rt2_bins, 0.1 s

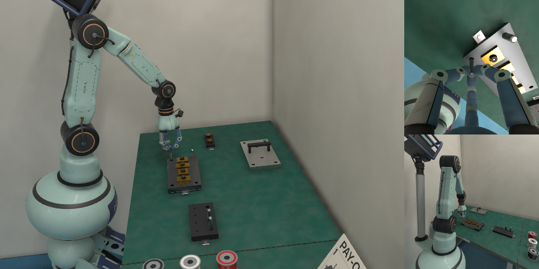R 273 128 88, -1 0 -100, 39 -92 -1, 6, tips 0 -11 146, 10 6 146, -9 5 146. Base. Camera 369 -1341 817, 2 91 -42, 100 -6 -7

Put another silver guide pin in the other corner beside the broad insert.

0 127 128 126 126 127 128 240 128 128 128 128 128 128 128 128 128 128 128 128
